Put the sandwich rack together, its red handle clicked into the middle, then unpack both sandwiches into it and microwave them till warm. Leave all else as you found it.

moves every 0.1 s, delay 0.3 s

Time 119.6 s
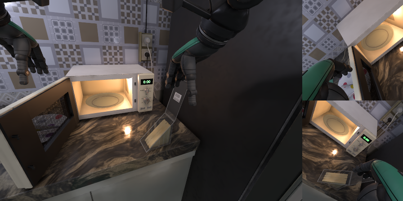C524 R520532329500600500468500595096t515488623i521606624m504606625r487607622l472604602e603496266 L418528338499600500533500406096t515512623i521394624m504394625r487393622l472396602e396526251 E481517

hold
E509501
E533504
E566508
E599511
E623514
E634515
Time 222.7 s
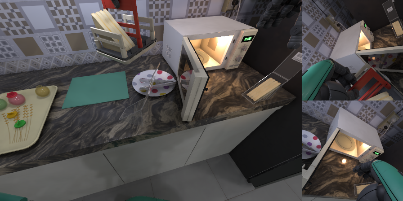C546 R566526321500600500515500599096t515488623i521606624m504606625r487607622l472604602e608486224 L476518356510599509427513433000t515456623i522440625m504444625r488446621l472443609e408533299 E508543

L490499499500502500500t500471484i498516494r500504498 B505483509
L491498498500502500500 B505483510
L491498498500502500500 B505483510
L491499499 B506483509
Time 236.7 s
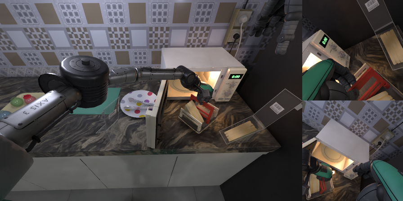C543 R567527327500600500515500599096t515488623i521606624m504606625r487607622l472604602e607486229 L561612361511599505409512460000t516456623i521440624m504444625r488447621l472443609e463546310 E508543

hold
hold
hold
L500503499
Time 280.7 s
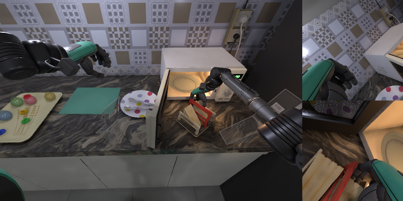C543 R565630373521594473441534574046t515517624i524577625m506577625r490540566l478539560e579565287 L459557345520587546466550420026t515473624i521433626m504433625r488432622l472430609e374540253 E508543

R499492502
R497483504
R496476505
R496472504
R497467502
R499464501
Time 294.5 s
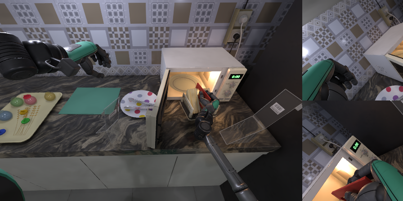C543 R564605374481501598598496519000t517540623i523554625m505548622r488549621l473552610e572607242 L459557345520587546466550420026t515473624i521433626m504433625r488432622l472430609e374540253 E508543

hold
Rm500499500l501497499
R499499500
R498499500
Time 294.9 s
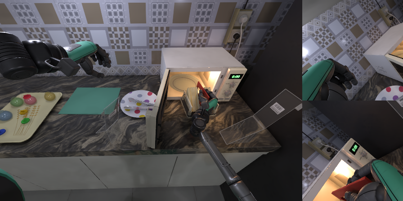C543 R564605375485500599599496515000t517540623i524554625m505548622r488549621l473552609e571606245 L459557345520587546466550420026t515473624i521433626m504433625r488432622l472430609e374540253 E508543

hold
hold
hold
hold
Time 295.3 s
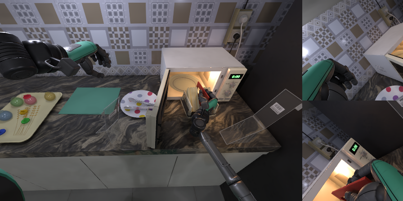C543 R564605375485500599599496515000t517540623i524554625m505548623r488549621l474552609e571606245 L459557345520587546466550420026t515473624i521433626m504433625r488432622l472430609e374540252 E508543

hold
R501498499 B500500501
R503498498500501500500 B500500502
R505499497 B500500504
R506499497500501500500 B500501505
R508498497500501500500 B499501507
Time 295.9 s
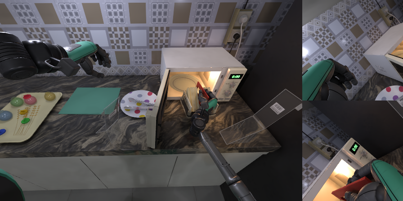C543 R564605375485500599599496515000t517540623i524554625m505548623r488549621l474552609e571606245 L459557345520587546466550420026t515473624i521433626m504433625r488432622l472430609e374540253 E508543

R509498496500502500500 B499501508
R510498495500502500500i496481491m500500499l501496498 B499501510
R513498494500503500500 B499502511
R514499494500503500500 B499502512
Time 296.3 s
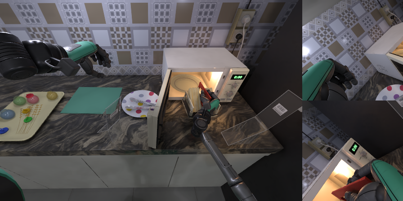C543 R567605374487500599599496513000t517540623i524554625m505548623r488549621l474552609e572606244 L459557345520587546466550420026t515473624i521433626m504433625r488432622l472430609e374540252 E508543

R515499493501503500500i499479489m500499500l500498499 B500502514
R517498492501503500500 B499502515
R518498491500503500500 B499502516
R519499490500503500500 B499502517
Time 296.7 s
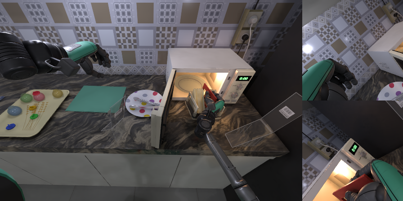C543 R572605372491501600599496509000t516541623i520555625m504549622r488549621l473550608e573607242 L459557345520587546466550420026t515473624i521433626m504433625r488432622l472430609e374540253 E508543

R520498489500504500500 B499502519
R521498489500504500500e509498493 B498503520
R522499488500504500500e510498492 B499503520
R522498488501505500500e509499491 B499503521
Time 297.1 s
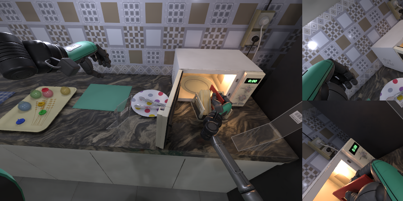C543 R580605369495500600600496505000t516541623i520555625m504548623r488549621l473551608e576607239 L459557345520587546466550420026t515473624i521433626m504433625r488432622l472430609e374540253 E508543

R523499487500505500500 B498503522
R524499486500505500500 B498503523
R524498484500505500500 B499503523
R524498484500505500500 B499503524
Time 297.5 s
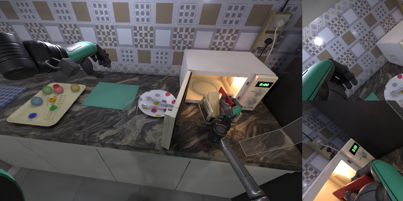C543 R590605364502500600600496498000t516541623i520555625m504548623r488549621l473551608e580606235 L459557345520587546466550420026t515473624i521433626m504433625r488432622l472430609e374540253 E508543

R524499484500505500500 B498503524
R524498483501505500500 B498503525
R525498482501505500500t501529484m500500501 B498504525
R524498481500505500500 B498504525
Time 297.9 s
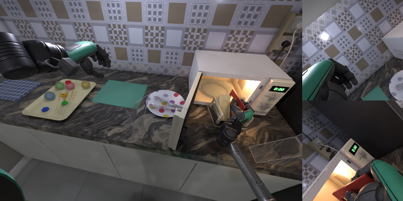C543 R601605358509501600600496491000t516541623i520555625m504548623r488549621l473551608e582606230 L459557345520587546466550420026t515473624i521433626m504433625r488432622l472430609e374540253 E508543

R523498481500505500500e509495487 B498503525
R523499481500505500500 B499503525
R524499481500505500500 B499503524
R523499481500506500500 B498503524
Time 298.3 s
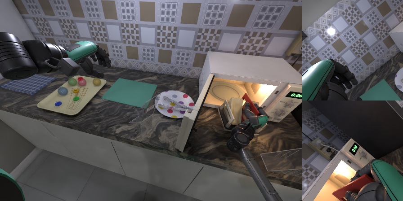C543 R612605350516500599599496484000t516541623i520555625m504549623r488549621l473551609e585605224 L459557345520587546466550420026t515473624i521433626m504433625r488432622l472430609e374540253 E508543

R521498480501505500500 B498503524
R520498479501505500500 B498503524
R519498480500505500500t500529485i499478489m500500499l500498500 B498503523
R519499481500505500500 B499503523
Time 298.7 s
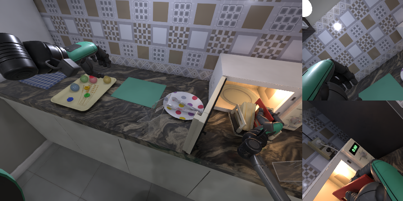C543 R622605342523501597597496477000t516541623i520555625m504549623r488549621l472551609e588603219 L459557345520587546466550420026t515473624i521433626m504433625r488432622l472430609e374540252 E508543

R519499481500505500500e506495488 B499503522
R518498482500504500500 B499503521
R516498482500504500500 B499503520
R515498482500504500500 B499503520
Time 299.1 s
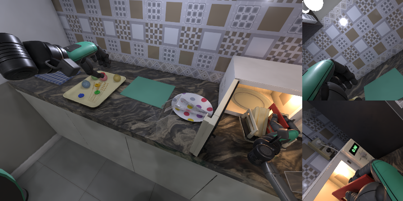C543 R631605334530500595595496470000t516541623i522555625m504549623r488549621l472552609e590602214 L459557346520587546466550420026t515473624i521433626m504433625r488432622l472430609e374540253 E508543

R514498483500504499500 B498503519
R512498483501504499500 B498502517
R512499484501504500500 B499502516
R511499486500503500500 B499502515
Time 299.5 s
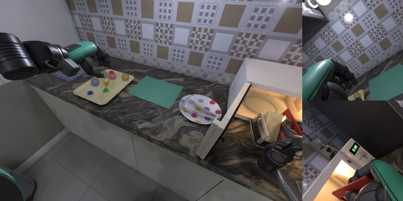C543 R639605326536501593593496464000t516541623i522555625m504549623r488549621l472552610e592600208 L459557345520587546466550420026t515473624i521433626m504433625r488432622l472430609e374540253 E508543

R510499488500503500500 B499502514
R509499488i497479490m500500501l502497498 B499501512
R508499489500502500500 B500501511
R506498490500502500500 B500501510
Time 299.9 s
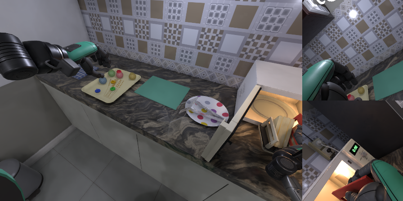C543 R644605319541500591591496460000t516541623i522555625m504549623r488549621l472552610e592599204 L459557345520587546466550420026t515473624i521433626m504433625r488432622l472430609e374540253 E508543

R505498492500502500500 B499501508
R504499493500502500500e503497496 B499501506
R503498494 B500501505
R502498497 B500501504
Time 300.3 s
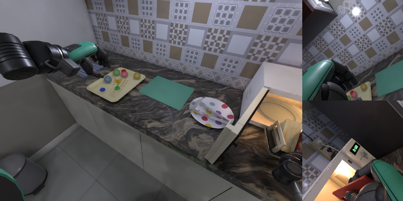C543 R648605315543500590590496457000t516541623i522555625m504549623r488549621l473552609e592598202 L459557345520587546466550420026t515473624i521433626m504433625r488432622l472430609e374540253 E508543

R501499499
hold
R500499499
hold
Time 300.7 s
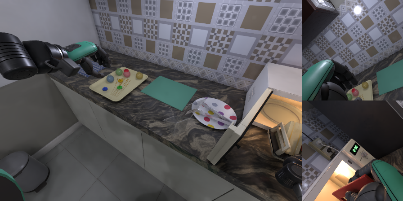C543 R650605312545500589589496455000t516541623i522555625m504549623r488549621l473552609e593597200 L459557345520587546466550420026t515473624i521433626m504433625r488432622l472430609e374540253 E508543

hold
hold
hold
L499501500
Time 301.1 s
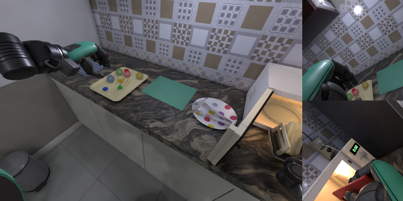C543 R650605312545500589589496455000t516541623i522555625m504549623r488549621l473552609e593597200 L459557345520587546466550420026t515473624i521433626m504433625r488432622l472430609e374540253 E508543

R500498500e501504499 L500505500e500502500
Rt500529485i498478489l500497499e502508498 L500509500e500505500
R499498499e503511498 L500513499e500509500
R499496500e503512498 L499513499e500512500
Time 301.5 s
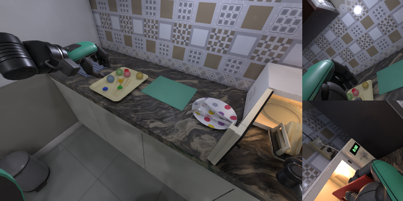C543 R650605312545500589589496455000t516541623i522555625m504549623r488549621l473552609e593597200 L459557345520587546466550420026t515473624i521433626m504433625r488432622l472430609e374540253 E508543

Re504514498 L499516500e500515500
Re504516498 L499518500e500517500
Re504517498 L500520500e500519500
Re504517499 L500519500e500519500
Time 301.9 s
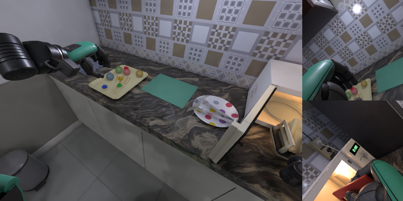C543 R650600311545500589589496455000t515541623i520555625m504549623r488549621l472551609e594596198 L459557345520587546466550420026t515473624i521433626m504433625r488432622l472430609e374538252 E508543

Re505517499 L500519500e500518500
R499498500e505516499 L499519499e500518500
Re505515500 L499517499e500516499
Re504513500 L499514500e500513499
